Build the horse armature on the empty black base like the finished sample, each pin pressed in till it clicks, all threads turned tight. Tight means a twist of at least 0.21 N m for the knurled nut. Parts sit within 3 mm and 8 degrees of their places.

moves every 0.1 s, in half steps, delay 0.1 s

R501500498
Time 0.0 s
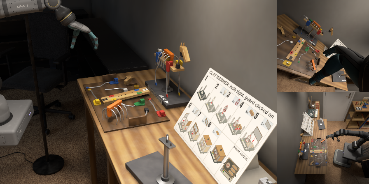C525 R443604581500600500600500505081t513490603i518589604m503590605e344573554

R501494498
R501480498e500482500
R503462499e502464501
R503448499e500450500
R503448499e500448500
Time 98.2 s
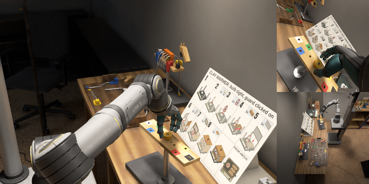C525 R524633460498600499568502573041t513513604i520566606m506566605e469592373

R501516503499460497500
R499512502501468498500
R500508500501478498500
R500504500500488500500
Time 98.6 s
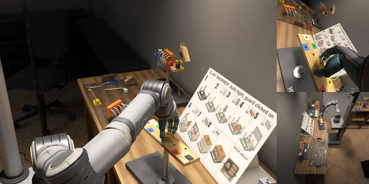C525 R524635461500600499550501586041t513513604i520566606m506566605e474600370

hold
hold
hold
R503498499t500502501i500497500m500498501
R504498499t500508501i500491500m500492501
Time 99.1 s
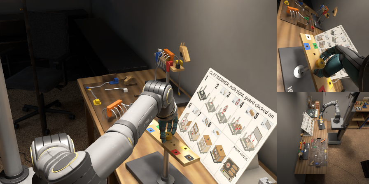C525 R524636461500600499547501588041t513513604i520566606m506566605e475601370

R504498499t500512500i500488500m500488500
R503498499500502500500t500506499i500497499m500497499
R503498499500514500500t502524492i499488496m499489495
R503498499500526500500t505541478i497478491m499481490
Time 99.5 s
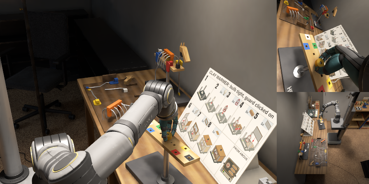C525 R524635461500600499547501588025t513521605i520558606m506557605e475601370

R502498501501534498500t508549464i496470486m499475486
R502498501501538498500t508547465m499478488
R502498501500538500500t508545469i496472487m499478489
R504498501500536500500t510547465i495470486m500477488
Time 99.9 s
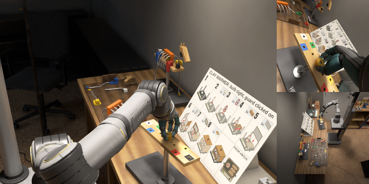C525 R524636460500600499564500577017t510525603i521556605m504553603e469594372

R504498499500526500500t511544469i495472487m500479489
Rt511541475i495477490m500482491
Rt511536481i496480492m500485493
Rt509530486i494484494m498488495
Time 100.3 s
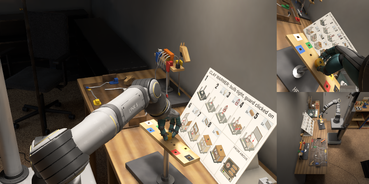C525 R524635460500600499575500567017t509525603i523554605m507553604e467590373

Rt507523491i491487496m496492497
Rt507516495i494490497m498495498
R501500503499510502500t509520493i496487496m499493497
R501500503500520500500t510530486i497482493m499488494e493482512
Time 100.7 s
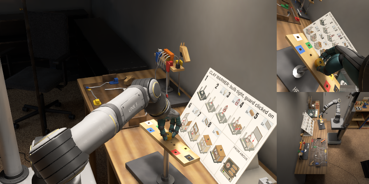C525 R524635460500600499575500567018t510524604i520556605m505554604e467590373

R499498504500526500500t511538479i497478490m499485492
R499498504500526500500t512543472i496474488m499482490
R499498504500520500500t514545469i496473487m500480489
Rt515545468
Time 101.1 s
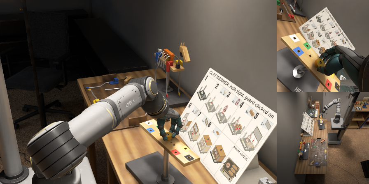C525 R524636460500600499582500557017t508525603i521554605m505553604e465587375

Rt515543470m498480489
Rt517541474i496476489m501482491
R501498503t517538477i496477490m501484492
R501498504500502500500t517534481i497480492m503489494
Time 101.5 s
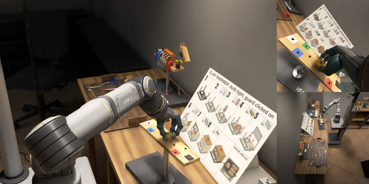C525 R524636460500600499585500553015t506526603i520555605m502551603e464585376

R500498506500512500500t516531484i495481492m504496498
R498498510500522500500t514526488i492482493m503500500
R497498514500530500500t513522491i493483494m501501501
R497498514500532500500t513521491i495483494
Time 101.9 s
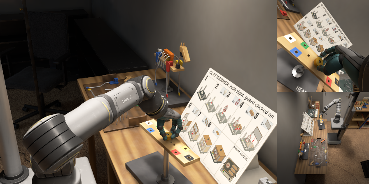C525 R524636459500600499588500548014t510526603i523557605m504548602e463583377

R497498514500524500500t514523491i497483494m501500500
Rt515525490i498483494m501498499
Rt515529486i498481492m500495497
Rt516531484i499480492m500494497
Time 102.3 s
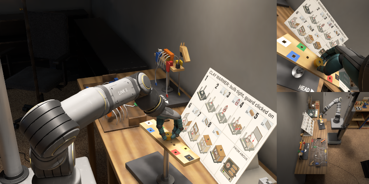C525 R525636459500600499594500534014t509525603i518555605m505549603e461579382

hold
Rt513525489i498485494m500496498
Rt505509498i498495499m500499500
Rt500499500i499501500m500501500
Rt500498500i500501500m500502500
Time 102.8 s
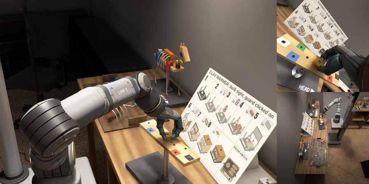C525 R525636459500600499594500533015t508525603i519555605m505549603e461579382

Rt502498500i500502500m500502500
Rt503499500i500502500m500502500
Rt504495500i500506500m500505500
Rt506491500i500509500m501512501
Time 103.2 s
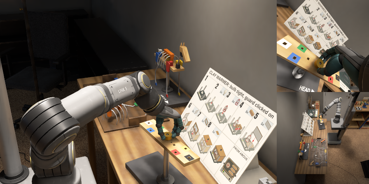C525 R524635460500600499594500533022t506521603i519558605m505553603e461579382

Rt507491500i500506500m501513501
Rt505495501i501502500m501509502
Rt501500501m500502501
hold
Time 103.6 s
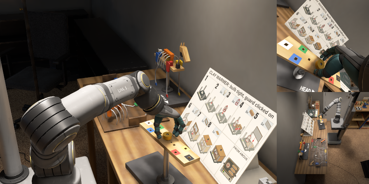C525 R524635461500600499594500534041t513512604i520564605m506566605e462578382

hold
R500500500500494500500
R500500500502488501500
R500500500501476503500
R501500498499468502500
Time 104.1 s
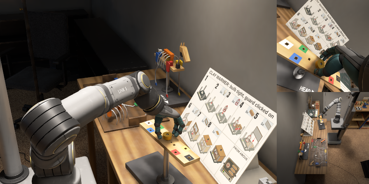C525 R524635461500600499593500536038t513514605i520564605m505565605e462579381

R503500499500460500500
R500500500500458500500
R500500500502458501500
R500500500502460501500
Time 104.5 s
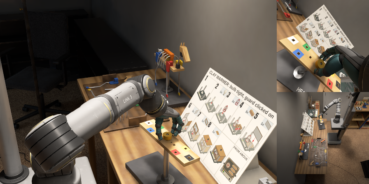C525 R524635461500600500583500556038t513514605i520564605m505565605e465586376

R500500500502468501500
R503500499500478500500
R502500501499488502500
hold
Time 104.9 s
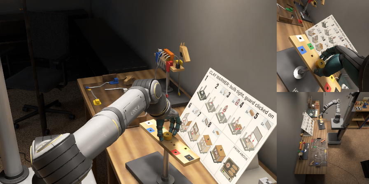C525 R524635461500600501570500572038t513514605i520564605m505565605e468593372

hold
hold
R498500499t500503500i500497500m500497500
Rt500509500i500492500m500492500
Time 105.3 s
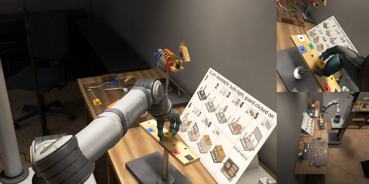C525 R524635461499600500568500573038t513514605i520564605m505565605e469593372

R497502501t500512500i500488500m500488500
Rt500507499i499497500m500497500
Rt502523492i498490497m500490496
R500500500t506540479i497481492m499481490
Rt509550463i497473486m499473484
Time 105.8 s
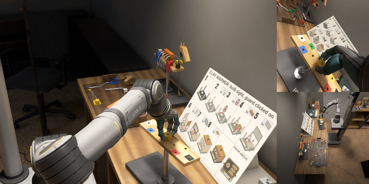C525 R523636461499600500568501573023t512522604i520556605m505558605e469593372

hold
Rt510549462i496471485m499472484
R502498501500502500500
R504498501500512500500m500473485
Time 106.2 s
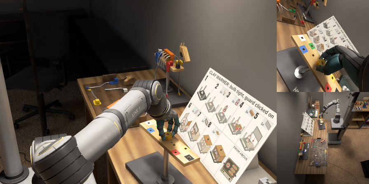C525 R523636461499600500568501573019t511525604i520556605m504556604e469593372

R504498501500522500500t510547466i495474488m499473486
R506498502500532500500t509543471i495478490m500476488
R506498500500534500500t509540476i495481492m500478490
R510498497500536500500t510536481i497483493m500480491
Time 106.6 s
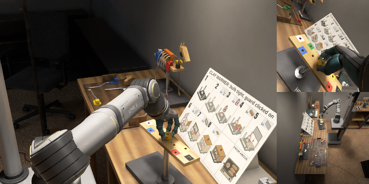C525 R523636461499600500575501566018t509525604i520554605m504557605e467590373

R511498493500534500500t511534483i499484494
R510498495500526500500t511533484m505482492
Rt511532485i496485494m502483492
Rt510531486i496485495m500484493
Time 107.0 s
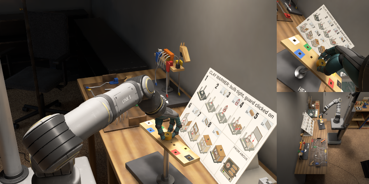C525 R523636461499600500586501551019t508524604i522554605m505556605e463584377

Rt510531486
Rt510533485i496485494
R504500499500504500500t511534483i496483493m499483492
R504500499498512499500
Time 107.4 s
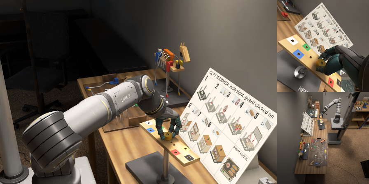C525 R523636461499600501587501549020t511523604i521554605m505556605e463584377

R504498499498524499500t506535481i496483493m499482491
R504498499500532500500t504541475i496479491m498478489
R504498499500534500500t504543471i495478489m498476487
R505498498500524500500t505544470i497477489
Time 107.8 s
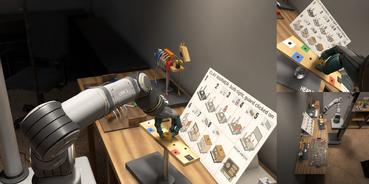C525 R523636462499600500593501537018t516525604i518553604m508556605e462580381

Ri497479490
Rt506542474i495482492m497477488
Rt505539477i495484493m497479489
Rt504535482i494487495m498482492
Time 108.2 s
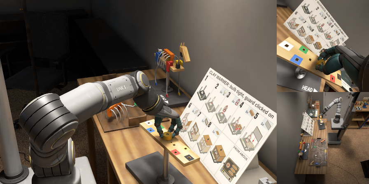C525 R523636462499600500595501530017t514525604i522551604m506556605e461577383

R504498495500504500500t504531485i496489496m497484493
R504498495500514500500t504530486i497490496
R507498492500526500500t504528488m498484493
R508498490500534500500t505529487m499483493
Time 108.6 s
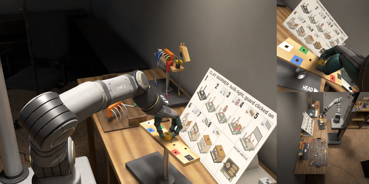C525 R523636462499600500596501527018t513525604i520552604m505557605e461577384

R507498488500536500500t506532484i497488495m499481491
R507498488498536499500t507534483i497488495
R507498488498536499500t507535482i497487495m498480490
R505498487498526499500t508537480i497485494m498478489
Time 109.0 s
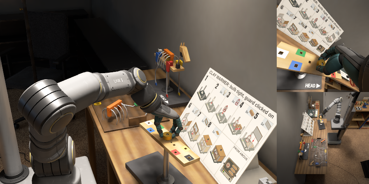C525 R523636462499600500600501505018t511524604i521551604m505558605e459572391

R505498485500516500500t509537479
Rt509538479
Ri496484493
hold
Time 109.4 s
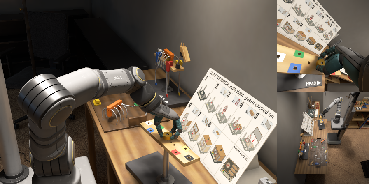C525 R523636461500600501600500500016t513525604i523552605m500554604e458571392

R505498491500506500500t506536481m504482491
R505498491500518500500t506535482m504483492
R505498491498530499500t505534483i494485493m503483492
R505498493497538501500t504533484m501484492
R504500495497540501500t505531485i494485494m501485493
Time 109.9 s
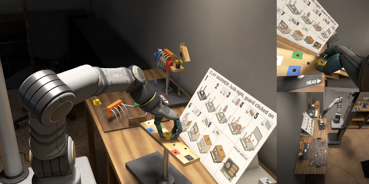C525 R523636461500600501599500490018t513524604i523554605m504556605e458570394

R505500493500530500500
Rt509533484i496484494m500482492
R503498491t510535482i495483493m499482491
hold
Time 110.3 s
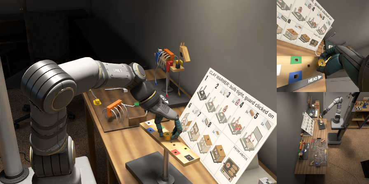C525 R524636461500600501597500476018t509524604i522553605m505557605e458567400

hold
R503498491499516502500t512536481i496482493m501480491
R503498491499528502500t512538479i496481492m501480490
R503498492499536502500t512538479
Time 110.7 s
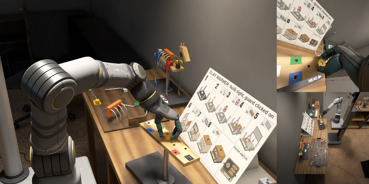C525 R524636461500600500596501472019t510524604i520555605m507556605e458567400

R503498499500536500500m496483492
R503498499500536500500
R501498496500534500500i499481492
R502498494500526500500t515538479i499480492m499482491
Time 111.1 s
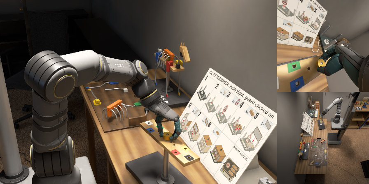C525 R524636461500600501588501453019t507524604i518555605m505555605e457564408

hold
Rt517539479i498480492m500481491
hold
R501498496t517539478
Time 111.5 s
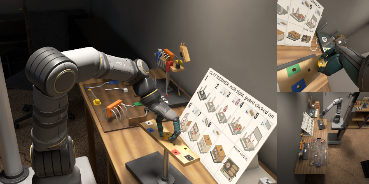C525 R524636461500600501585500447017t507524604i519555605m501553604e457564412

Rt513531486i499483494m503488494
Rt505511497i499494498m502497498
Rt500499500i499500500m501502500
Rt499499500i499501500m500503500
Rt500499500i499502500m499503500
Rt500499500i499502500m499503501
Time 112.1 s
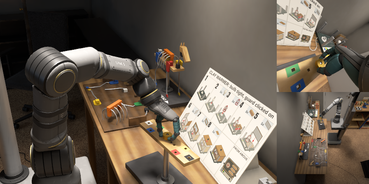C525 R524636460500600501584501446021t506521604i519557605m501553604e457564412

Rt502494500i499505500m500506501
Rt505489500i500510500m502511501
Rt506491500i501508500
Rt504496500i501503499m503506500
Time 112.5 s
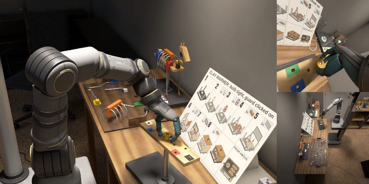C525 R524636460500600501584501446033t508516604i518562606m501560605e457563412

Ri501500499m503502500
Ri501499500
hold
R501494498t501501500
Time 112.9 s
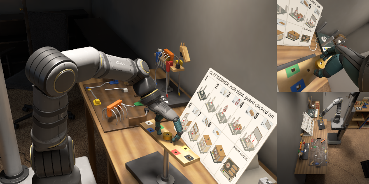C525 R524636460500600501584501446041t512512604i520566605m505566605e457563412

R503484499
R503472499
R502464501
R500466500
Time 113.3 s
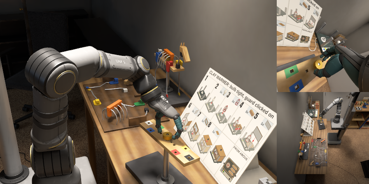C525 R524633460500600501584501446041t513513604i520566605m505566605e457564411

R500472500
R503484499
hold
hold
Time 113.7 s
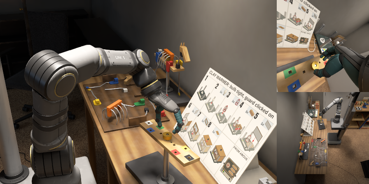C525 R524628460500600501584501446041t513513604i520566605m505566605e457564409

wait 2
Rt500498501i499504501m500496499
Rt500491501i497511501m499486491
Rt500483501i495518500m499475476
Rt500480499i494519498m500476463
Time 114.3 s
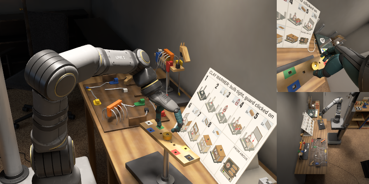C525 R524628460500600501584501446045t512508605i518573606m504556600e457564409

Rt500485498m501486468
Ri498505498m500495485
Ri498502499m501499493
Ri499502499
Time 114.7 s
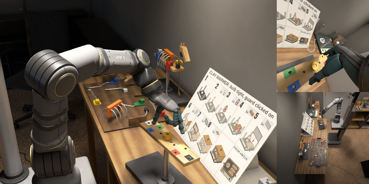C525 R524628460500600501584501446059t512490603i514587605m505537566e457564409

Rt500502501i499497501
R502502505501498503500t500508501i500491501
R502502511505498504500t500511501i500488500e497498509
R506506524512494507500t500512501i500490500e498498510
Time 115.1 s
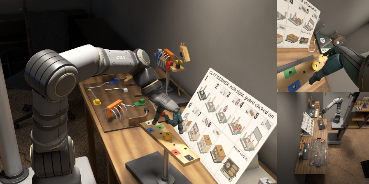C525 R524628461499600501584501446053t512493604i513580606m505536563e457564409

R509508533518492509500t500510499i500491499e500498511
R513512547526486511500t500507499i500489500e506498513
R515514559531484513500t500509500i500489500
R517516566534482517500t500511500i500495500
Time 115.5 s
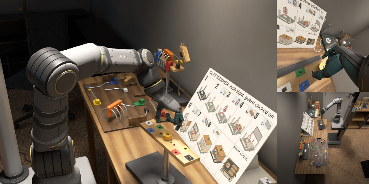C525 R525630468493599512587512452033t512506604i513567605m505536562e457564411

R518518568536482517500t500510500i500495500
R517520570536480517500t500508500
R519518571539480516500t501511498i502483497m500500499
R520518573539480516500t500500499i500498500m500501500
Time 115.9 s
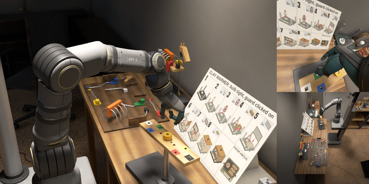C525 R527633481480593531589530466019t513517605i513560605m505536562e459563417

R522520576537482515500t500507499i500494499m500501500
R519528581535482515500t500498501i499507501m500500501
R519534588533484514500t500499501
R516542597532484512500
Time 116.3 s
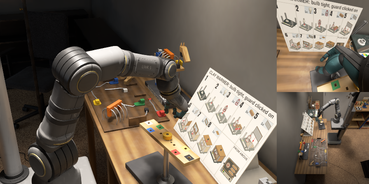C525 R530636495467582547588544485013t513521604i513556605m505537563e469566418

R515548605529484508500e602558513
R513552611525486503500
R510556612522486499500
R507556615517488493500
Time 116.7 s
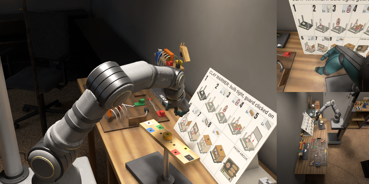C525 R532644514459571556587550501016t513519605i513559605m505537563e486575420

R505558615515488488500
R502554613512488483500
R498550612512488479500
R494540611510486474500
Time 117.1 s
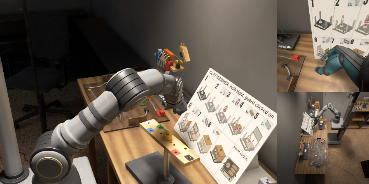C525 R533654534458569559589544512016t513519605i513560605m505537563e495584433

R491534607507486469500e496534588
R488526604507484464500e483530589
R485522601507484462500e470526589
R482518598507484462500e459524589
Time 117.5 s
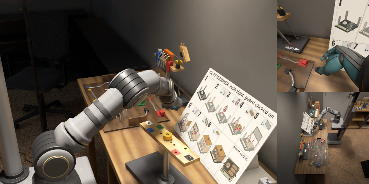C525 R531661552466574558594526522016t513519605i513560605m505537563e496591448

R483520589507486462500e456526586
R485526576505488468500e458530576
R490534558504490476500e461532567
R495534538502494484500e469528550
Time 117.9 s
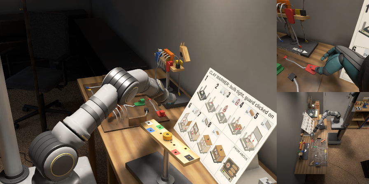C525 R528666568476578558595506531016t513519605i513560605m505537563e489596463

R499534521502496490500
R499526508
R502520501
hold
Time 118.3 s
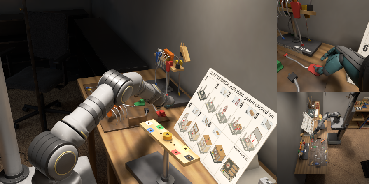C525 R528672572479579558594500534016t513519605i513560605m505537563e485600470

hold
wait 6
R499502497
R499506497
R499514497
